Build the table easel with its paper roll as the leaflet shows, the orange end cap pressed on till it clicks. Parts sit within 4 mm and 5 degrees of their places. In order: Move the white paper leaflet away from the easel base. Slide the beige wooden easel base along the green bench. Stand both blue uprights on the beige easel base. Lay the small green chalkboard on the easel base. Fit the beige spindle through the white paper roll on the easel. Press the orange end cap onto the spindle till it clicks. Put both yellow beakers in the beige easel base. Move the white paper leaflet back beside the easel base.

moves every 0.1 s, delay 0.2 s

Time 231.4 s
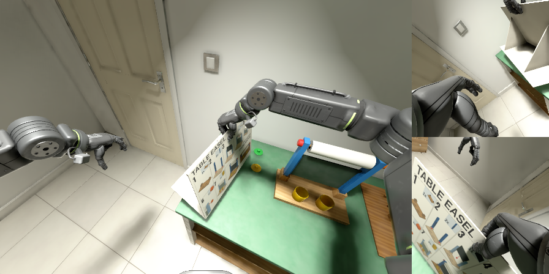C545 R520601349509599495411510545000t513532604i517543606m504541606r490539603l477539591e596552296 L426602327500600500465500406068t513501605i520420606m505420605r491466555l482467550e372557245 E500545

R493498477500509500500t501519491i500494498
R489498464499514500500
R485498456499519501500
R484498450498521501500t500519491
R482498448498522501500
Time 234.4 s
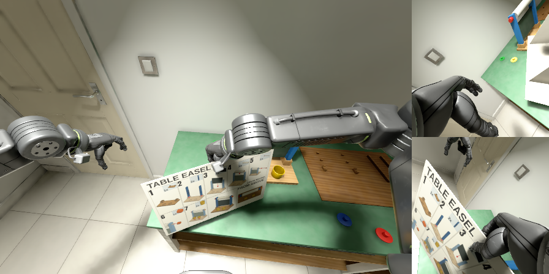C545 R508601316504599488444512582000t514533604i517545606m504542606r490539602l477539591e595546296 L426602327500600500465500406068t513501605i520420606m505420605r491466555l482467550e372557245 E500545

B499505422
B499504426
B499503432
B499503439
B499503446
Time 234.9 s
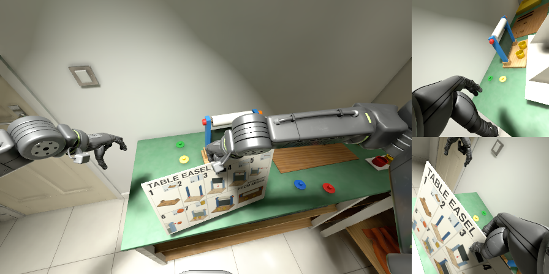C545 R508601315504599488444512582000t514533604i517545606m504542606r490539602l477539591e597546294 L426601327500600500465500406068t513501605i520420606m505420605r491466555l482467550e373557248 E500545

B499503455
B499502465
B499501475
B500501486
hold
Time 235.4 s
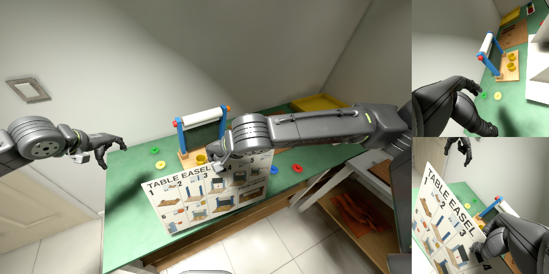C545 R508601315504599488444512582000t514533604i517545606m504542606r490538602l477539591e595546296 L426601327500600500465500406068t513501605i520420606m505420605r491466555l482467550e372557245 E500545

hold
hold
hold
hold
R509499509500499500500
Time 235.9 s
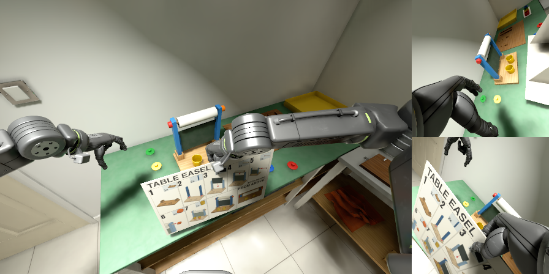C545 R508601316504599488444512582000t514533604i517545606m504542606r490538602l477539591e595546296 L426602327500600500465500406068t513501605i520420606m505420605r491466555l482467550e372557245 E500545

R517500520500497501500
R527501532500495501500
R533502539500494502500
R534508539500494502500
R530516535500495502500
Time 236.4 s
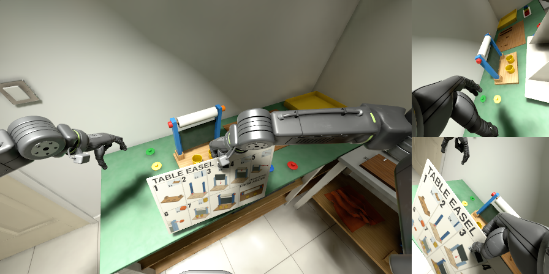C545 R512601321504599488441512580000t514533604i517545606m504542606r490539602l477539591e599547294 L426602327500600500465500406068t513501605i520420606m505420605r491466555l482467550e372557245 E500545

R522522525
R513525514500498500500
R506519506
hold
hold
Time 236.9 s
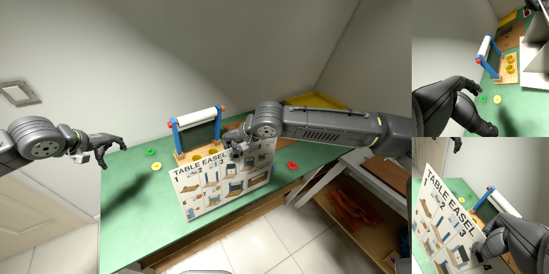C545 R522607333503599487436511576000t514533604i517545606m504542606r490538602l477539591e604552290 L426601327500600500465500406068t513501605i520420606m505420605r491466555l482467550e372557245 E500545

hold
hold
R501504499e499500501
R501510500e499502501
R500514504498499500500e494504505
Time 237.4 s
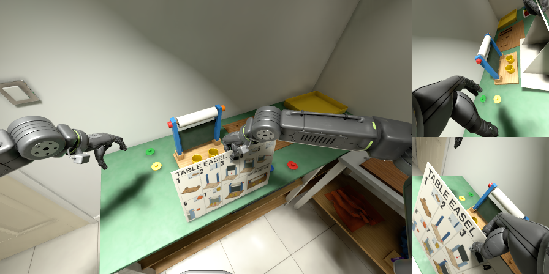C545 R523610334503599487436512576000t514533604i517545606m504542606r490538602l477539591e604554290 L426601327500600500465500406068t513501605i520420606m505420605r491466555l482467550e372557245 E500545

R497514509496499499500e488504510
R494512516493499497500
R491510522491500496500
R489509524490500495500
R488508524490500496500
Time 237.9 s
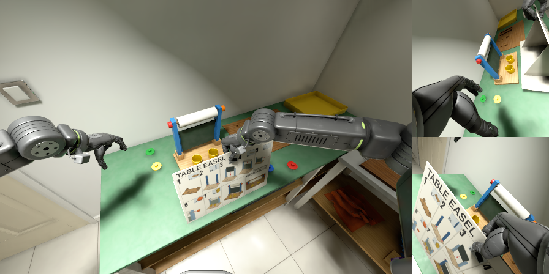C545 R522616337504599484435515575000t514533604i517545606m504542606r490538602l477539591e601555293 L426602327500600500465500406068t513501605i520420606m505420605r491466555l482467550e372557245 E500545

R489508521491500496500
R490508519492500496500
R492508517493500496500
R492508517493500497500
R493509516493500497500
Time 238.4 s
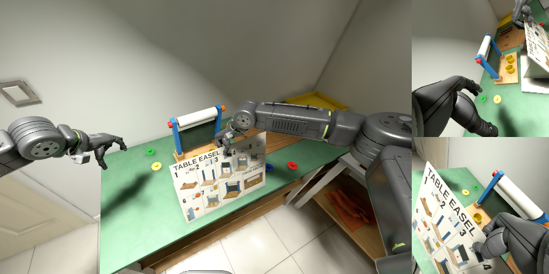C545 R518619346510595470437529572000t514533604i517545606m504542606r490538602l477539591e589557300 L426602327500600500465500406068t513501605i520420606m505420605r491466555l482467550e372557245 E500545

R493509515493500497500
R495506510
R498503505
hold
R501499499500500500500
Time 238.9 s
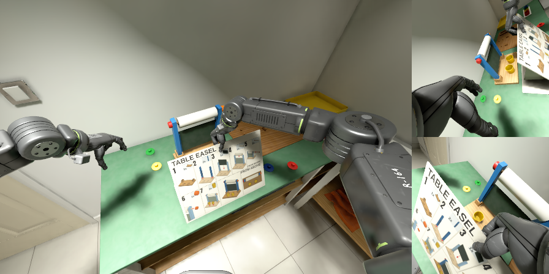C545 R515623352514591461438539568000t514533604i517545606m504542606r490538602l477539591e579560305 L426602327500600500465500406068t513501605i520420606m505420605r491466555l482467550e372557245 E500545

hold
hold
hold
Rt501510496i500497499m500497499r500499500
Rt501500500i500501500m500499500r500499500
Rt500499500m500501500r500501500l500501500
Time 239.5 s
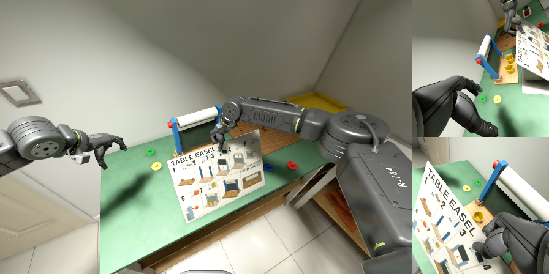C545 R514623353515590460438540568000t514533604i517545606m504542606r490538602l477539591e577560305 L426602327500600500465500406068t513501605i520420606m505420605r491466555l482467550e372557245 E500545

Rt499499500i500502501m500502500r500502500l500502500
Rt499499500i500504501m500503500r500504500l499503500
Rt499498500m500504500r500504500l499504500
Rt499492500i500511499m500509500r500512500l498513501
Rt499486500i499515497m500519500r500521501l500518501
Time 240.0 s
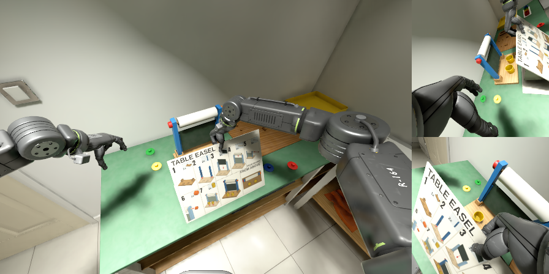C545 R514623353515590460438540568003t514531604i517548607m503544606r490541603l477541591e577560305 L426602327500600500465500406068t513501605i520420606m505420605r491466555l482467550e372557245 E500545

Rt499482500i500519496m500518499r500522500l500520501
Rt500484501i500515499m500517499l500516500
Rt500490500i501507500m500509499r500509499l500511500
Rt500497500m500504500r500505499l501508499
Rm500501500
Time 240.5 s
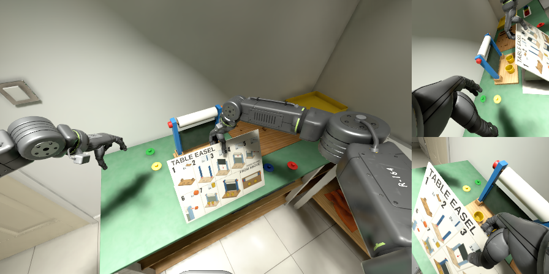C545 R514623353515591460438540568043t513512605i517568605m503566605r490565603l476564592e577560305 L426602327500600500465500406068t513501605i520420606m505420605r491466555l482467550e372557245 E500545

hold
hold
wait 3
R501494502
R499483507
R497471512
